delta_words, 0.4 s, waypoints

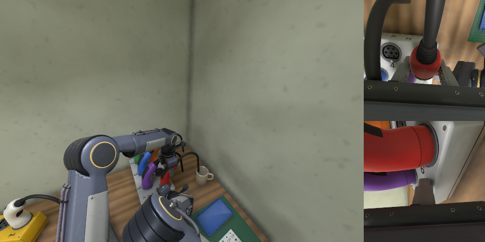R -129 685 414, -63 55 55, 41 84 -36, 0. L -66 591 482, -1 100 0, 48 1 -88, 49. Base. Camera 1609, 0 51 86, 100 0 0

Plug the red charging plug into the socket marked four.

R right 3 down 17 near 1 tipnear 2 tipright 2 L right 4 up 16 away 4 tipaway 1 close 10 B500500500
